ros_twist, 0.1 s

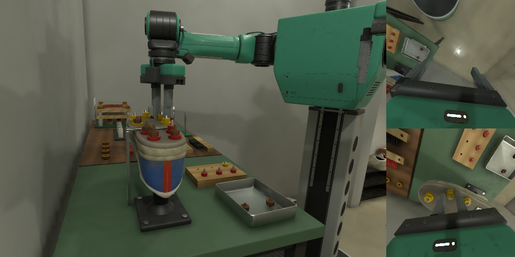R 629 -198 191, 0 0 -100, -21 98 0, 25. L 473 252 295, -1 0 -100, 0 100 0, 110. Camera 1001 299 286, -68 -70 -21, -72 69 4

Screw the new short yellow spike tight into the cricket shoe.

right_twist: {linear: {x: 0.000, y: 0.000, z: 0.000}, angular: {x: 0.00, y: 0.00, z: 0.29}}
right_gripper: {position: 0.025}
left_twist: {linear: {x: 0.000, y: 0.000, z: 0.000}, angular: {x: 0.00, y: 0.00, z: 0.00}}
left_gripper: {position: 0.110}
